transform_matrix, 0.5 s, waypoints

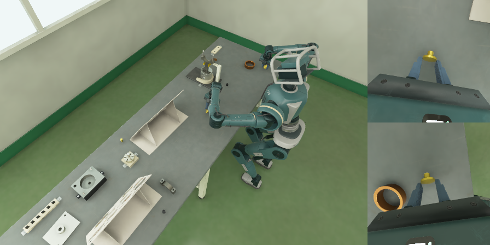R 307 -461 47, -2 -25 -97, -100 10 -1, 33. L 456 214 48, 5 24 -97, 98 -18 0, 33. Base. Camera -46 1217 1409, 35 -47 -81, -82 -58 -1
right matrix: -0.096 -0.995 -0.016 0.307 -0.965 0.097 -0.245 -0.461 0.245 -0.008 -0.969 0.047; gripper: 0.033
left matrix: 0.172 0.984 0.047 0.456 0.954 -0.178 0.241 0.214 0.246 0.003 -0.969 0.048; gripper: 0.033
base: 0.000 0.000 0.000

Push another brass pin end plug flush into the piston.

right matrix: -0.097 -0.995 -0.019 0.307 -0.965 0.098 -0.245 -0.461 0.246 -0.005 -0.969 0.068; gripper: 0.024
left matrix: 0.172 0.984 0.045 0.455 0.954 -0.178 0.243 0.214 0.247 0.001 -0.969 0.069; gripper: 0.024
